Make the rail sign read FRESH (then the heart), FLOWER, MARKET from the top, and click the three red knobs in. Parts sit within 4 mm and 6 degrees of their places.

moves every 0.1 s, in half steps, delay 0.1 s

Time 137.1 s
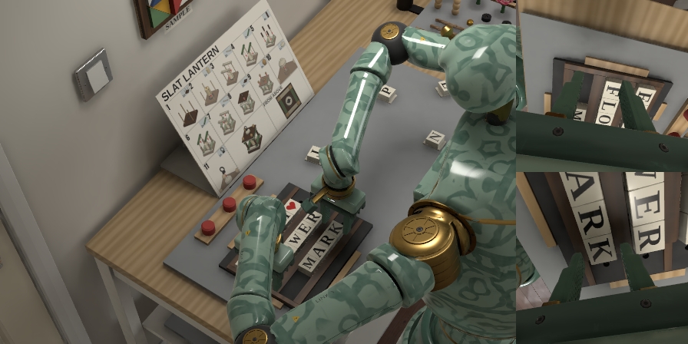C550 R526851504500600498420501561044e557772568 L486837461500600500418500558044e487775390

R566498594500552500500e568482587
R570500601500556500500e582490587
R572500603499558499500
R573500601499558499500
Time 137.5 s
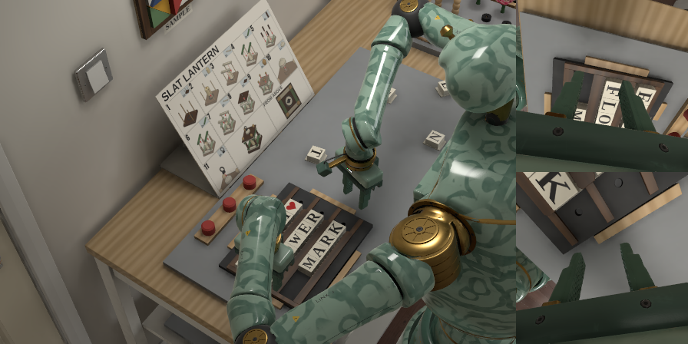C550 R539850523499600498447501585044e571768585 L486837461500600500418500558044e487775390

R575500603501558499500
R573500604501558499500
R572500603499558499500
R573500601499558499500
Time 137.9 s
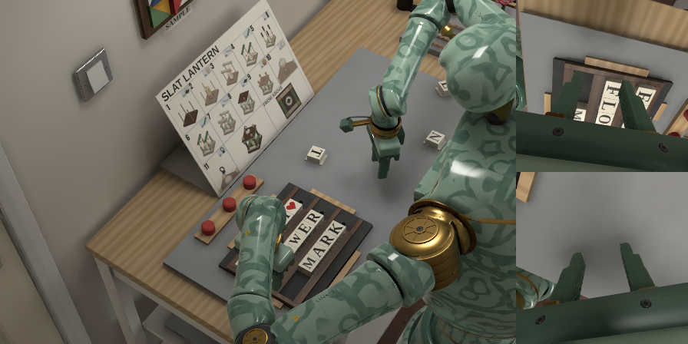C550 R556850549498600498494502600044e603765603 L486837461500600500418500558044e487775389

R575500603501558499500
R572500603501558499500
R572500603500558497500
R573502604500558497500
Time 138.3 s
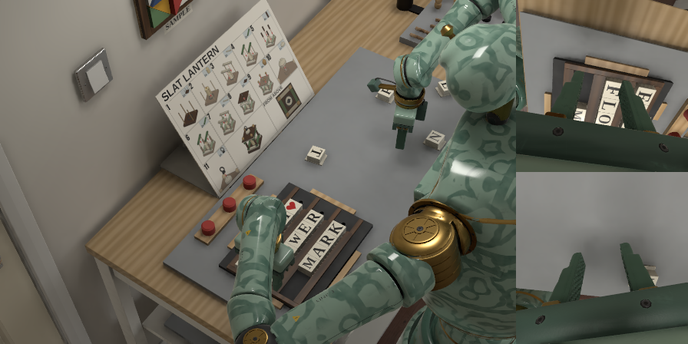C550 R569849568498600498531503595044e627765606 L486837461500600500418500558044e487775389

R573502604501558499500
R573500604501558499500
R573500604503558497500
R573500604502556496500
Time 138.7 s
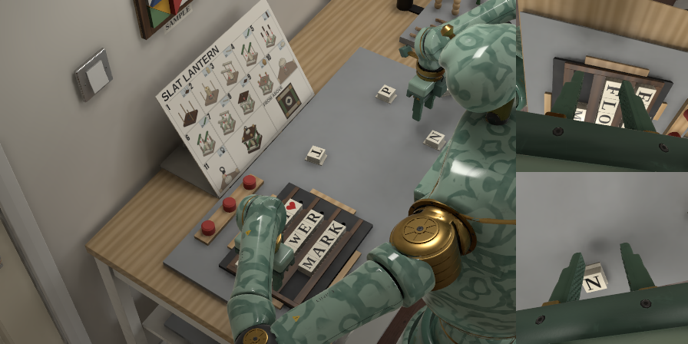C550 R585849591498600499569502573044e653766600 L486837461500600500418500558044e487775390

R570502601500556497500
R562510587501550499500
R552516570501538499500
R533514546501524499500
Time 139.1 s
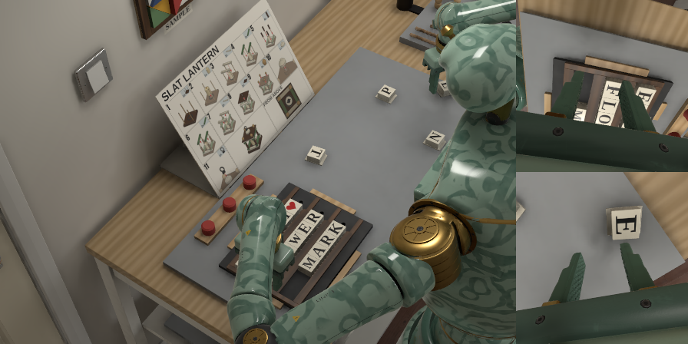C550 R601851613499600500593501536044e666768593 L486837461500600500418500558044e487775390

R516508526501512499500
R507504510501506499500
hold
hold
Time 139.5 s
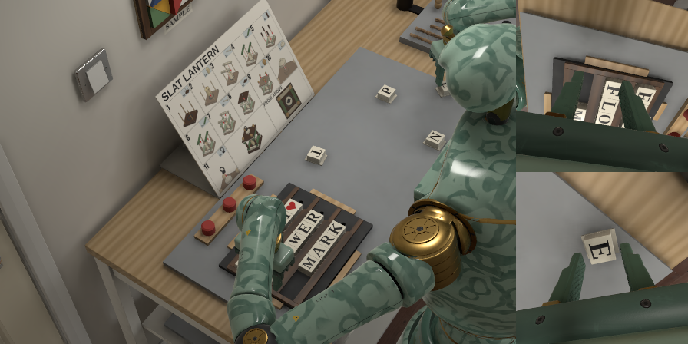C550 R604853618500600500596500528044e666768593 L486837461500600500418500558044e487775390

hold
R499512499500498500500
R497524497500496500500
R499524499
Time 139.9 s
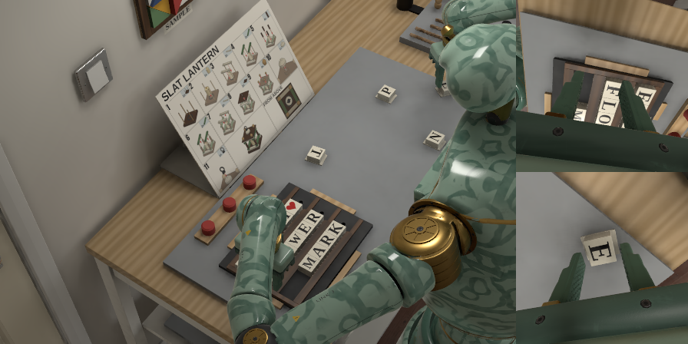C550 R603855618500600500596500529044e665768594 L486837461500600500418500558044e487775390

R500516500
hold
hold
hold
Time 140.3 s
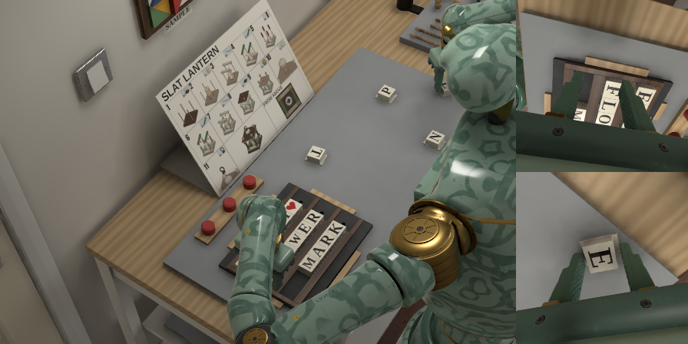C550 R603858618500600500596500529044e664768595 L486837461500600500418500558044e487775390

R500500500501500501460
R500500500501500501460
R501500499500500500460
R501498499500500500490
R500498500500500500490
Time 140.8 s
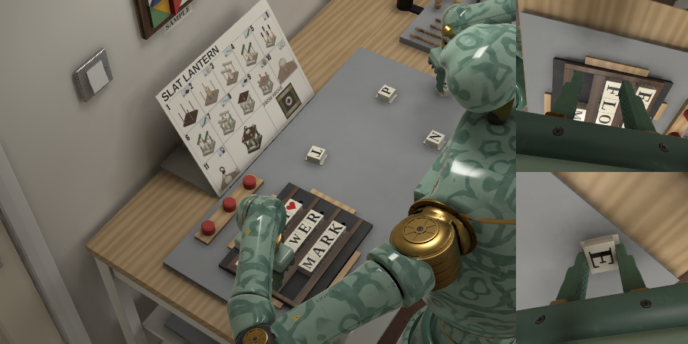C550 R604858618500600500596500529033e664768595 L486837461500600500418500558044e487775390

R500498500500500500490
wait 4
R500480500
R499460496
R492456486500492500500
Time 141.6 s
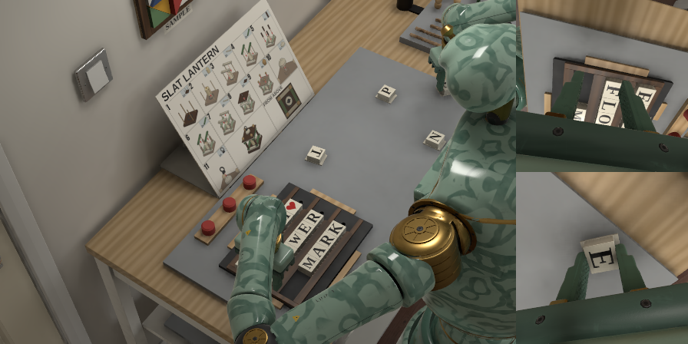C550 R603856618500600500596500529033e665768594 L486837461500600500418500558044e487775390

R481466471499482499500
R463478449499468499500
R450490429500456500500
R442496415500448500500
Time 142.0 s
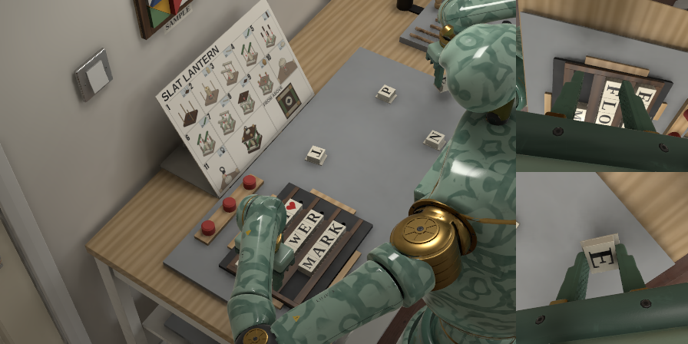C550 R599848612500600500591500542033e665768594 L486837461500600500418500558044e487775390

R438498407500444500500
R435500405500442500500e430494533
R435500405499442499500e414490534
R435498405499442499500e403494531
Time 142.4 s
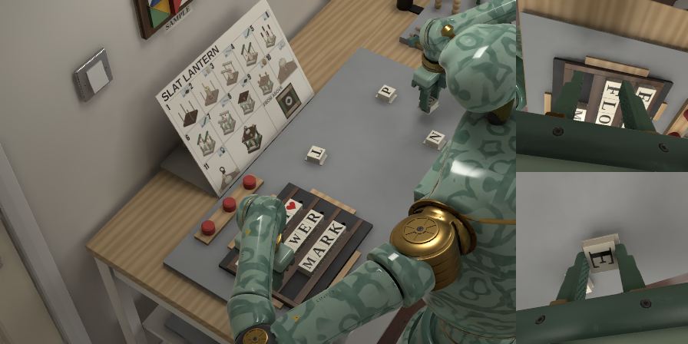C550 R586848592500600501566500575033e653767600 L486837461500600500418500558044e487775390

R435498405499442501500e393496524
R436498406499442501500
R434498406500442500500
R434500406500444500500
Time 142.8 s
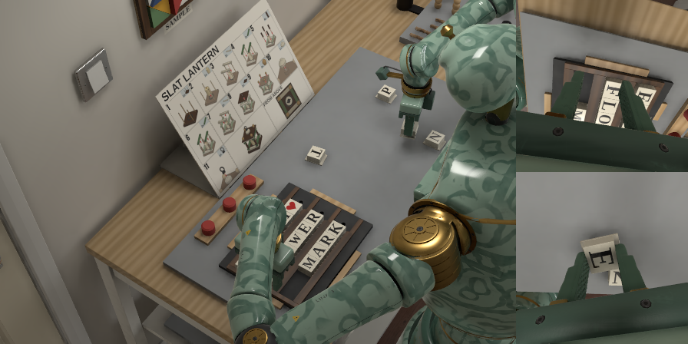C550 R570848569500600500522500598033e623766606 L486837461500600500418500558044e487775390

R435500405497442500500
R434498406497442500500
R434498406499442501500
R432500404499442501500
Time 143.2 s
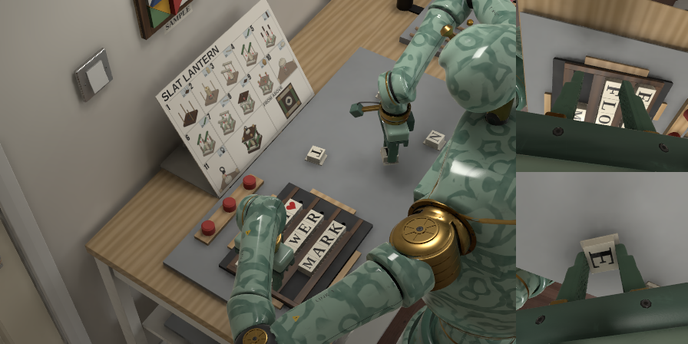C550 R556848548501600500478500598033e595767600 L486837461500600500418500558044e487775390

R434500403497444500500
R434500403500444500500
R434500406499444501500
R440498416499448501500
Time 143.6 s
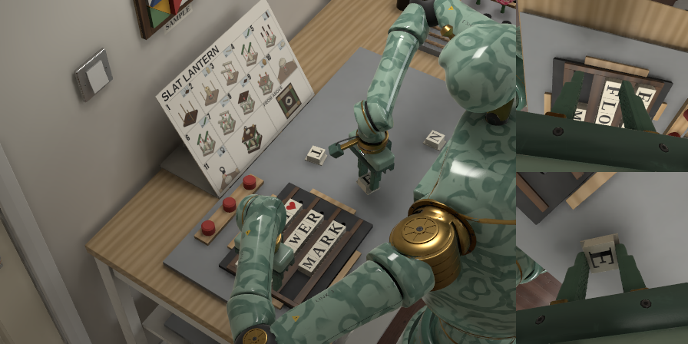C550 R543848529501600500444501583033e576769590 L486837461500600500418500558044e487775390

R450500429499456501500
R466514452499470501500
R480524472499484501500
R489522488499494501500
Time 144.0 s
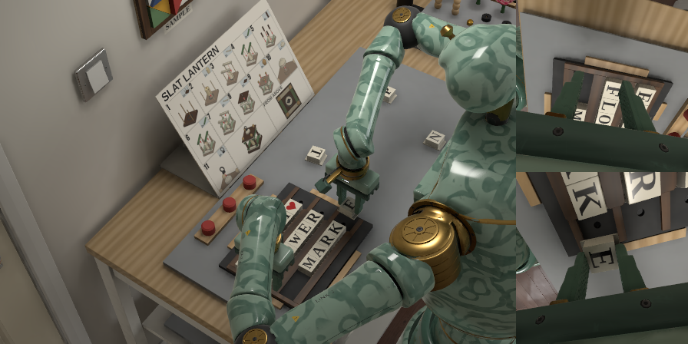C550 R533850513501600499419501559033e563774576 L486837461500600500418500558044e487775390

R497512497500498500500
R500504500
hold
hold
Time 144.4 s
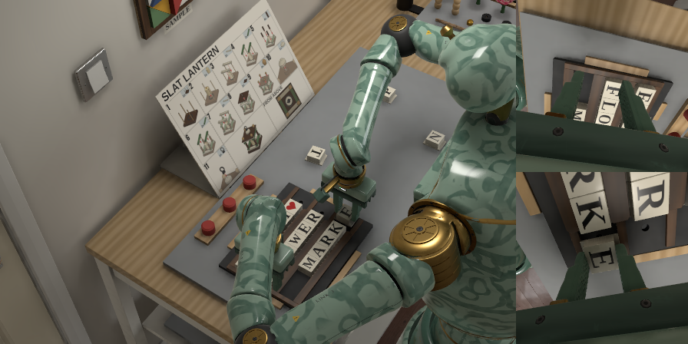C550 R532853512501600499418501557033e562775575 L486837461500600500418500558044e487775390

R501506501497500500500
R501512501
R500512500499502501500
R497508497
